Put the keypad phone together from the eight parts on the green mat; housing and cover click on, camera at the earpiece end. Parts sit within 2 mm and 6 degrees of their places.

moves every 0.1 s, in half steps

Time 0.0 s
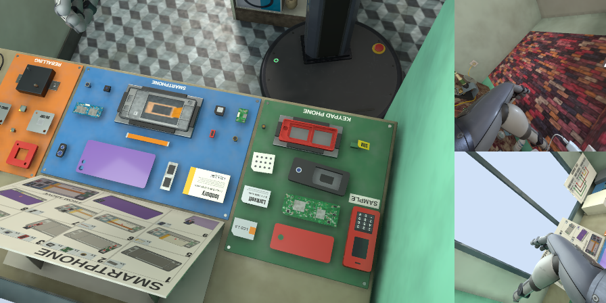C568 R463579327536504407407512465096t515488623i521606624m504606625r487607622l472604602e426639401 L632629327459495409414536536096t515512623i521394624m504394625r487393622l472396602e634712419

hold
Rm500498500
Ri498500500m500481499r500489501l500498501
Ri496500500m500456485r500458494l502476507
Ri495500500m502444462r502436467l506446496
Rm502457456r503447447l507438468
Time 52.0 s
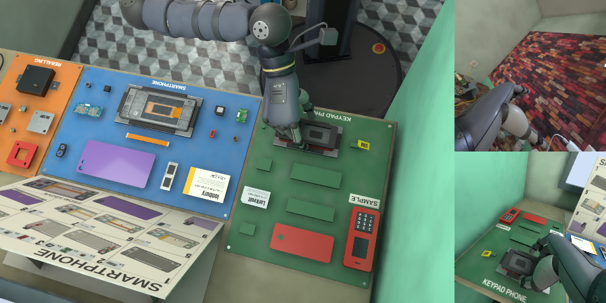C568 R518691333540591488472500404035t514512625i515581626m506543573r490541563l479539557e436670399 L632629327459495409414536536096t515512623i521394624m504394625r487393622l472396602e634712419

Rr500500502
Rr500500502l500500502
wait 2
Rt501499500i500501500
Rt501494501i500507501
Rt501486500i500516500
Rt500479499i500521498
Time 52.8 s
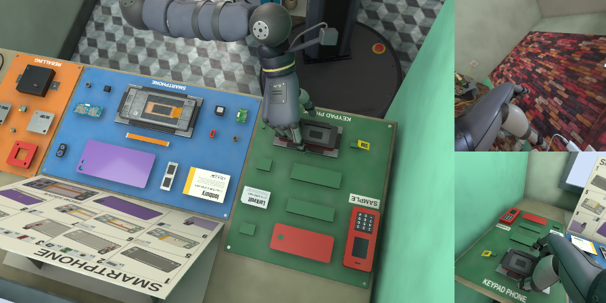C568 R518691333540591488472500404049t515504625i515592626m506543574r490541566l479539560e436670399 L632629327459495409414536536096t515512623i521394624m504394625r487393622l472396602e634712419

Rt500481498i500517497
R500498500
hold
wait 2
Rt500510501i500488502
R502500499501500502500t500516501i500482497
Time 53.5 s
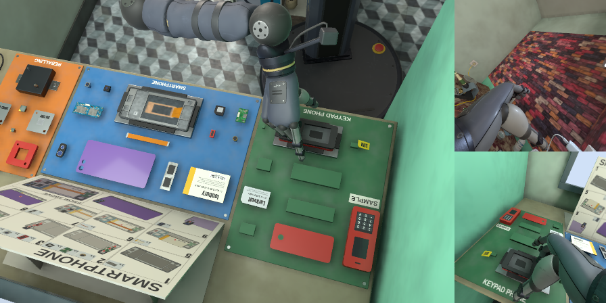C568 R518691333540591488472500404071t515488623i515605624m506544574r490541566l479539560e436670399 L632629327459495409414536536096t515512623i521394624m504394625r487393622l472396602e634712419

Rt500515499i500483496
R500502500501500502500t499511494i500487487
Rt500511487i501488486
R500500500501502502500t500511484i501490488
Rt501510488i502490495
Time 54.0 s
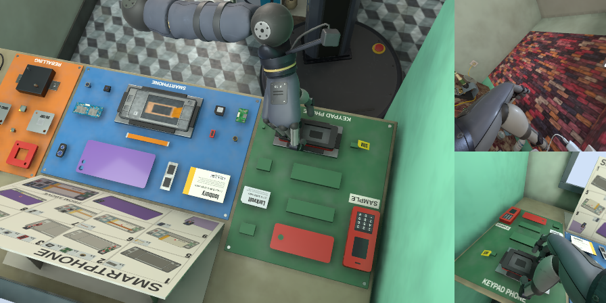C568 R518691333539591489472500404032t516513613i516576609m506544574r490541566l479539560e436670398 L632629327459495409414536536096t515512623i521394624m504394625r487393622l472396602e634712419

R503500501499500503500t501512493i501491498
Rt501510498i501488500
R500500500501500502500t501511499i500495500
R500502500502500504500i501495500
Rt501505500
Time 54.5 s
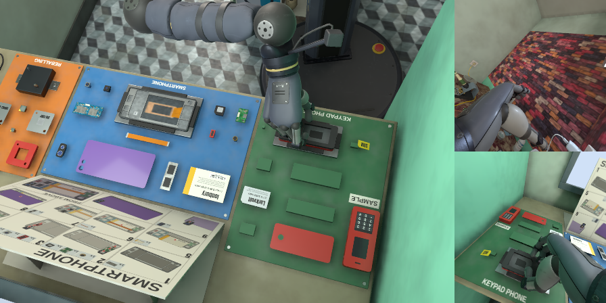C568 R518692333537592489472500404011t517528606i517565608m506543574r490541566l479539560e437671397 L632629327459495409414536536096t515512623i521394624m504394625r487393622l472396602e634712419

R502506499502500508500t500500499i500497499
R504508498505500513500t501505497i502489495m500500498r500500498l500500498
R505510497506500515500t500502500i500499500m500500501r500499500l501500500
R505510497504500516500t501507498i501493498m500500499r500500499l500500499
R504506500501500511500t500499502i499505503m500500502r500500501l500500501
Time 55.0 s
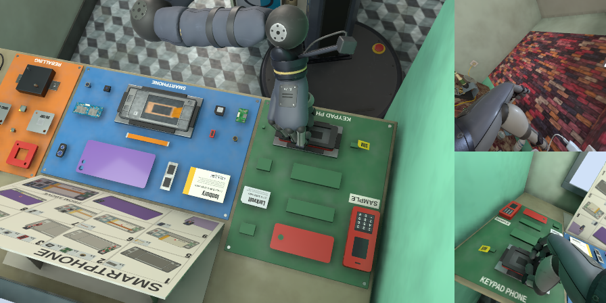C568 R518694332526596492472500404003t518533605i519559606m506543574r490540565l479539559e442672392 L632629327459495409414536536096t515512623i521394624m504394625r487393622l472396602e634712419

R503504501501500506500m500500501
hold
hold
hold
R500506500
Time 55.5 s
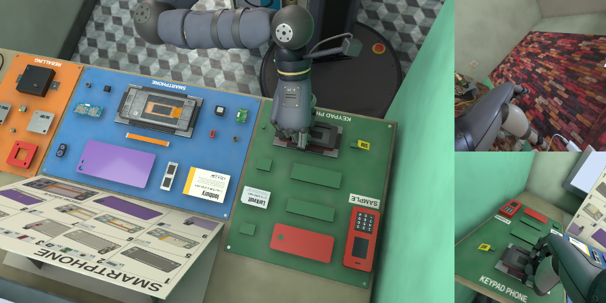C568 R519695332523597493472500404006t518531607i518562608m506543574r490540566l479539559e443672391 L632629327459495409414536536096t515512623i521394624m504394625r487393622l472396602e634712419

R500514500
R500522500
R501528502
R499538503
R498544501i499501502
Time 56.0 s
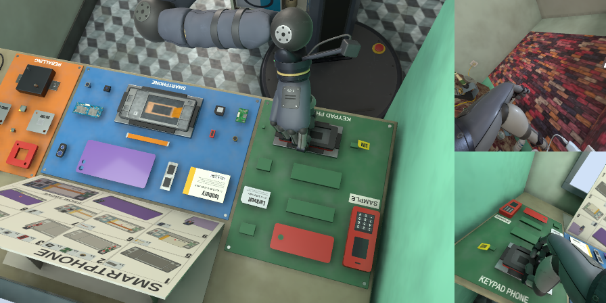C568 R519696332524597490472497404005t518532605i518562606m506543574r490540566l479539559e442673392 L632629328459495409414536536096t515512623i521394624m504394625r487393622l472396602e634712419

R501546502t499499502
R499546503t499501501i499501502m500500499
R499548503508500503500t500503501i500498501m500500497r500500498l500501498
Rt500506500i501494500r500500497l501500497
R498550501t500509498i501491499m500500497l501501497
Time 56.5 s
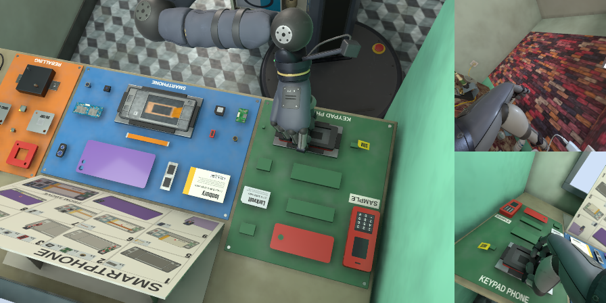C568 R519697332524597490472497404003t519535603i519562604m506543572r490540564l479539557e442673392 L632629328459495409414536536096t515512623i521394624m504394625r487393622l472396602e634712419

Rt500510498i501490499m500500497r500500497l501501497
Rm500500497r500500497
Rt499503502i500497502m500500497l500500498
Rt499499503i500499503m500500497r500500497l500500498
R499546503t498496504i499502504m500500497l500500498
Rt498495503i499503504m500500497r500501497l500501498
